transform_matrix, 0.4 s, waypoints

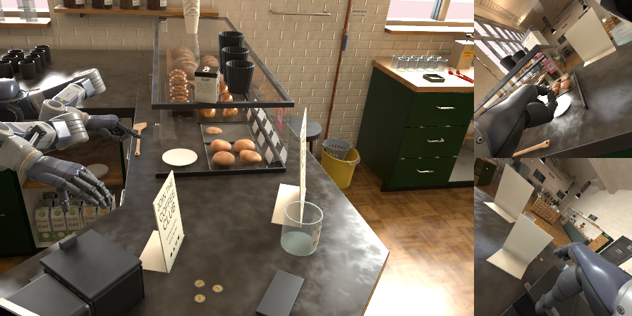R 458 -473 201, 36 -11 -93, 88 -29 38, 96, tips 15 -12 123, 21 106 124, 4 106 125, -13 107 122, -28 104 102. L 497 -17 119, 49 9 -87, -85 -15 -50, 0, tips 33 -78 95, 28 -107 124, 6 -40 64, -10 -37 59, -22 -37 55. Camera 645 -1258 750, 17 86 -49, 98 -17 5
right matrix: 0.310 0.881 0.359 0.458 0.951 -0.288 -0.114 -0.473 0.003 0.376 -0.927 0.201; gripper: 0.096; thumb: 0.015 -0.012 0.123; index: 0.021 0.106 0.124; middle: 0.004 0.106 0.125; ring: -0.013 0.107 0.122; little: -0.028 0.104 0.102
left matrix: 0.171 -0.853 0.493 0.497 -0.985 -0.147 0.086 -0.017 -0.001 -0.500 -0.866 0.119; gripper: 0.000; thumb: 0.033 -0.078 0.095; index: 0.028 -0.107 0.124; middle: 0.006 -0.040 0.064; ring: -0.010 -0.037 0.059; little: -0.022 -0.037 0.055

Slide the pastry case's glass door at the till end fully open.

left matrix: 0.171 -0.853 0.493 0.536 -0.985 -0.147 0.087 -0.008 -0.002 -0.500 -0.866 0.110; index: 0.029 -0.111 0.121; ring: -0.010 -0.038 0.059
